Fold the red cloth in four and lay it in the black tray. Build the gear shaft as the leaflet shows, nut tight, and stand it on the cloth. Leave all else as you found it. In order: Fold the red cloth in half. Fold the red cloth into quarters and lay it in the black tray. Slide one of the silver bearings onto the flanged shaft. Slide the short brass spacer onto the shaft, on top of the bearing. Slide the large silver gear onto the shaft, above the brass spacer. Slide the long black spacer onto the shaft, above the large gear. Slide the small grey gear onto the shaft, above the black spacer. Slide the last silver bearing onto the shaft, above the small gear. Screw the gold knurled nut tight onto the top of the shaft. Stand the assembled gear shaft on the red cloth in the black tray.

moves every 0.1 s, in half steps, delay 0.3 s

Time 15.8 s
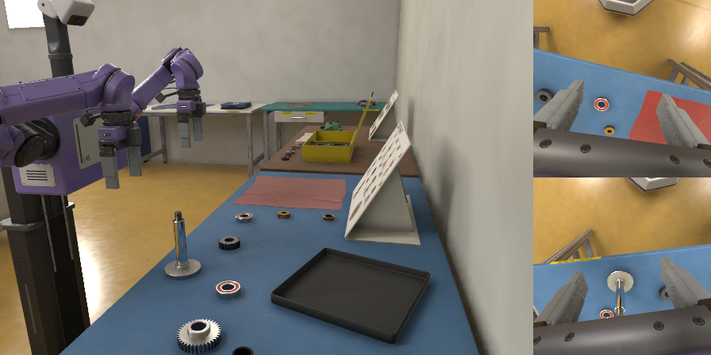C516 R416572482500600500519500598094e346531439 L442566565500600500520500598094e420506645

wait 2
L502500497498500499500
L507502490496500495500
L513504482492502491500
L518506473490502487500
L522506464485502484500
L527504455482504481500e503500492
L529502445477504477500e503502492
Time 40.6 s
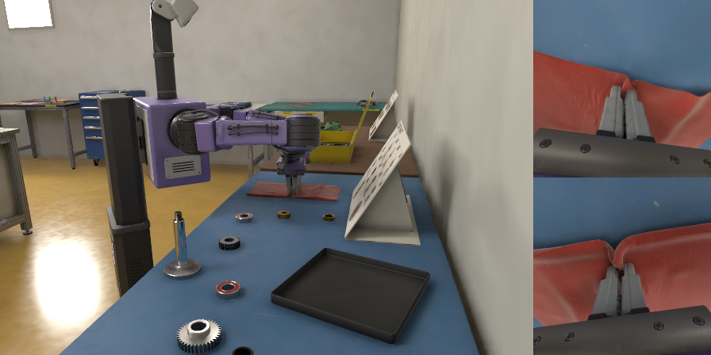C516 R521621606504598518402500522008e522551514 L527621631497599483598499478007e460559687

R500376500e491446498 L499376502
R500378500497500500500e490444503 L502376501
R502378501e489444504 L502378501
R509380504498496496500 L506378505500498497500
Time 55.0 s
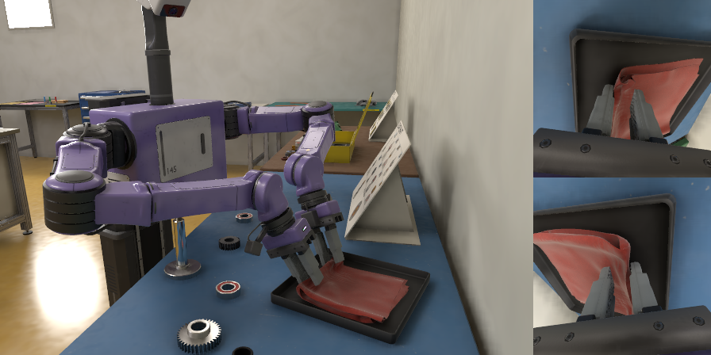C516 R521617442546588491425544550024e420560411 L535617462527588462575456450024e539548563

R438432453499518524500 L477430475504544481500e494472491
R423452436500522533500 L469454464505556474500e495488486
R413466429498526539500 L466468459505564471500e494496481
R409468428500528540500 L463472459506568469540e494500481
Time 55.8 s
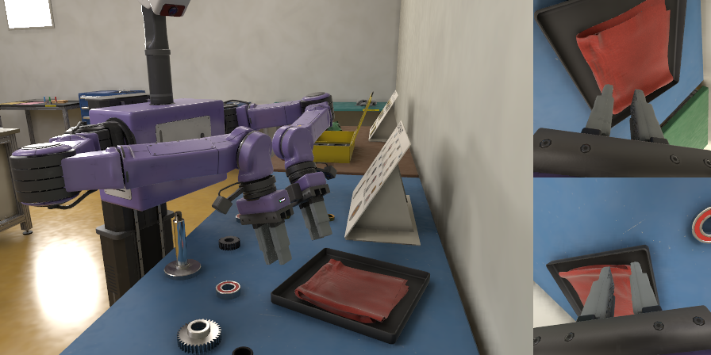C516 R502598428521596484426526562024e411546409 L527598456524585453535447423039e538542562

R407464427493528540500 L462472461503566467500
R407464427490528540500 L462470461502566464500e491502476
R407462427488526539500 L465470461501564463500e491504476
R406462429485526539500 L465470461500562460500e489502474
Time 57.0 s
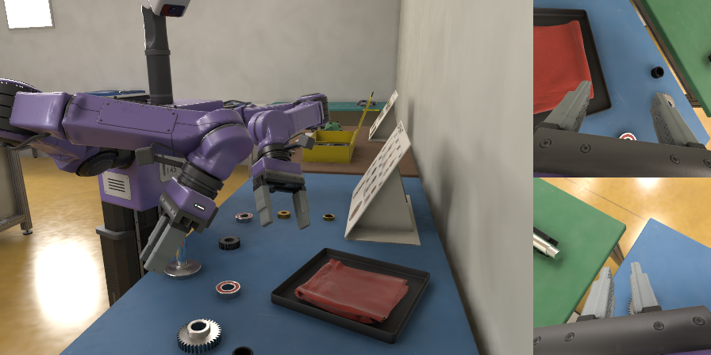C516 R452578390445580475458499591024e400522414 L507582435511575434414474456078e532541549

L485486484497526480500e494502491
L493494492499512492500e496500495
hold
hold
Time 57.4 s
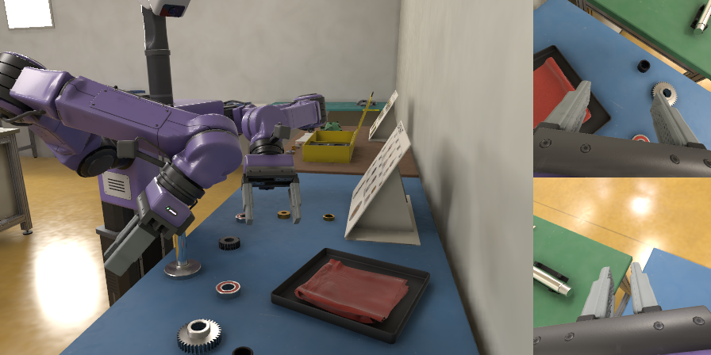C516 R443574383434571476466500594024e402514418 L501577428506571430401496488078e530541544

hold
B499500500
B491500500
B476500500
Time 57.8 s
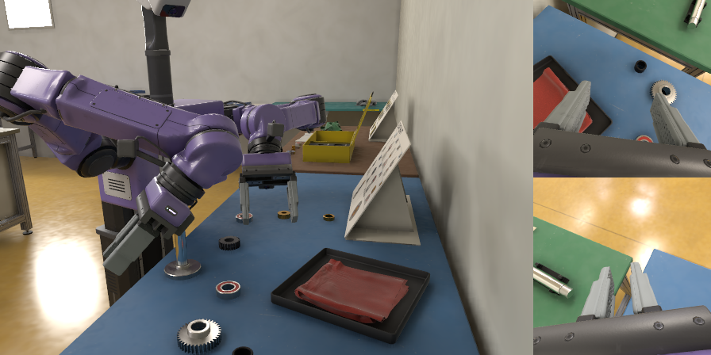C516 R443574383433571476466500594024e402514419 L500576427504571429400500494078e529541544

B460500496
B452501490
L487492508 B452501489
B461502491
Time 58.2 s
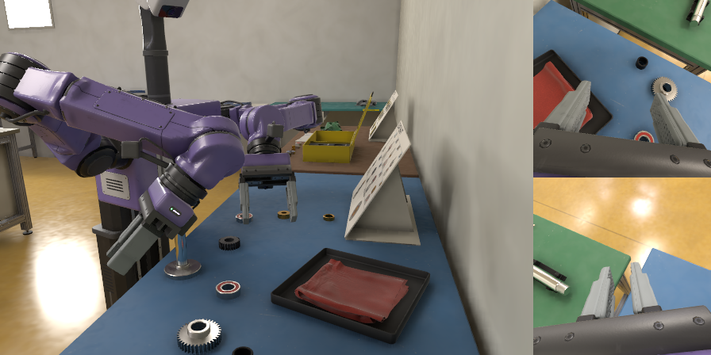C516 R442575386433570475464499593024e401514421 L499578431505571430400499492078e526541548

B477502492
hold
hold
hold
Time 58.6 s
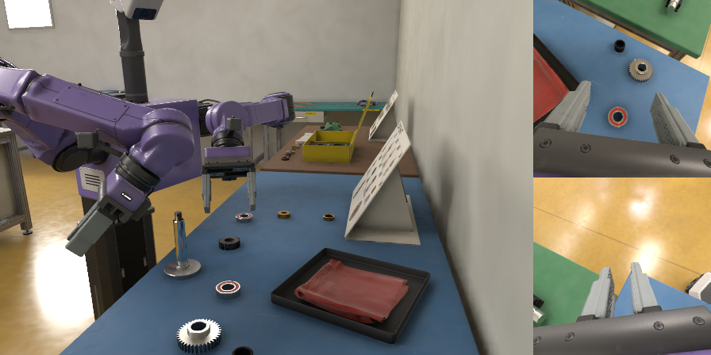C516 R423573397434571475466501594024e384514431 L479576442505570429400500493078e510541558

hold
hold
R498498503
hold
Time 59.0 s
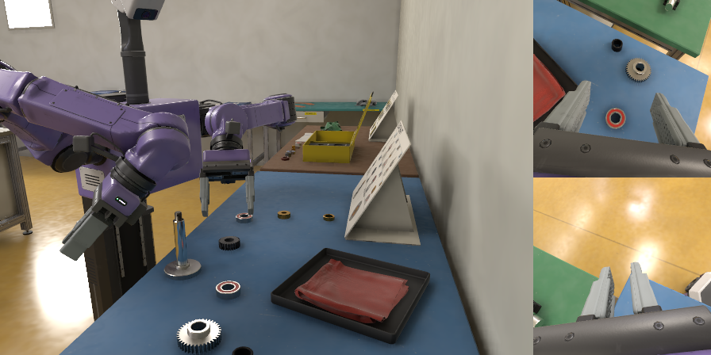C516 R422574396433571477467500594024e380514432 L479577440504571430400500494078e509541557

hold
hold
hold
hold
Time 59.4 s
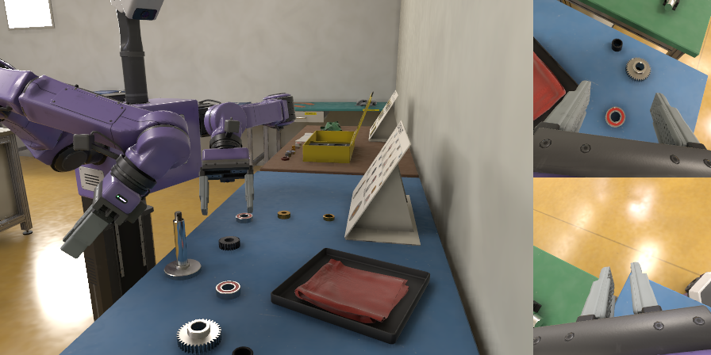C516 R422574396433571476466500594024e381514432 L479577441504571429400500494078e509541557

L504498475 B500500500
L508498446
L512508418
L510526414e453530437
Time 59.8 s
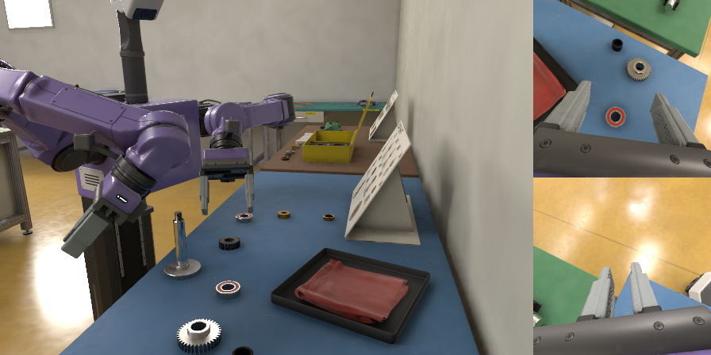C516 R422574397433571476466500594024e381514432 L479576441504571429400500494078e509541557

L505558446e472540461
L497584488e496544489
L494598528e520542517
L489600547e528538529
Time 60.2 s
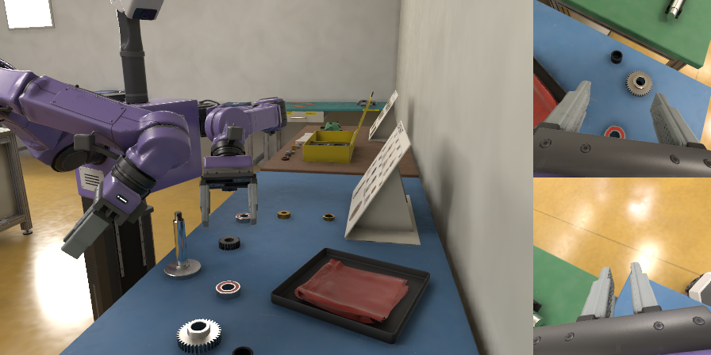C516 R422574396434571476466500594024e381514432 L481579427504571430400500494078e502543548

L486598555e529536537
L485596554e524536531
L487584548e519534527
L490568540e515534524
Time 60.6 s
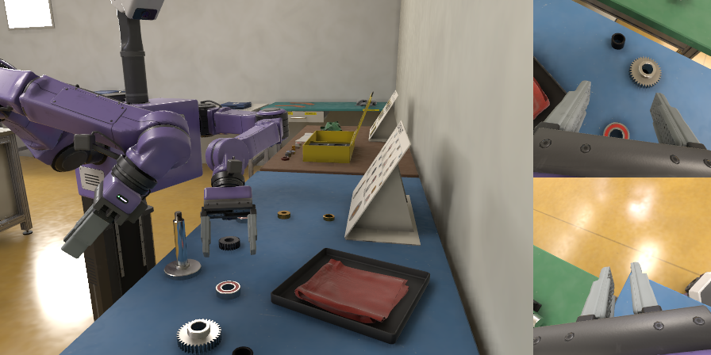C516 R423574397433571476466500594024e381514432 L480596432505571429400500493078e504551549

L495540526
hold
hold
hold
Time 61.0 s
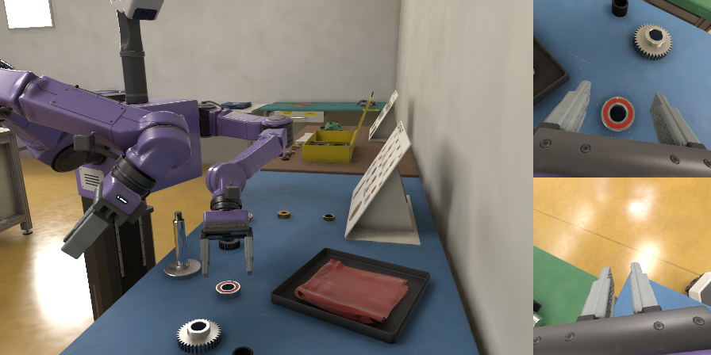C516 R422574397433571476466500594024e381514432 L478611440505570429400500493078e508557554

L500514500
L500528500
L499540502
L499538502
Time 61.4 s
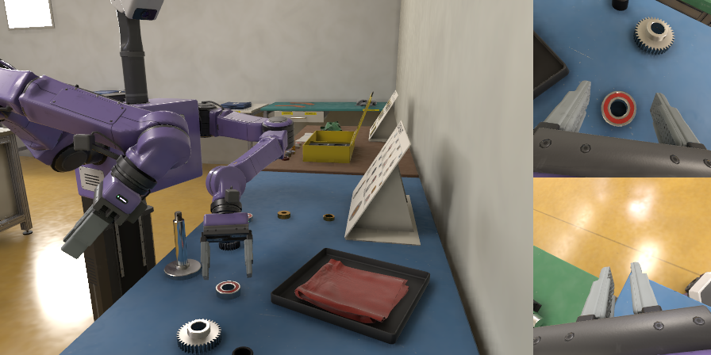C516 R422574397433571476466500594024e381514432 L478612441504571429400500494078e508558555

L499528502
hold
hold
L499500502500500500460
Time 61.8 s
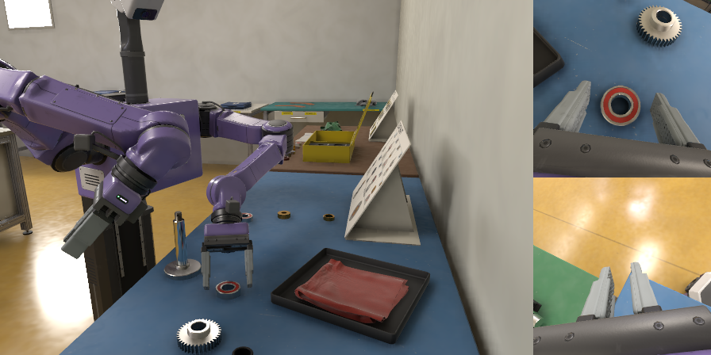C516 R423574397433571476466500594024e381514432 L477619441504571429400500494078e508561555

L499498502500500500460
L500500500500500500460
L500498500500500500490
L500498500500500500490
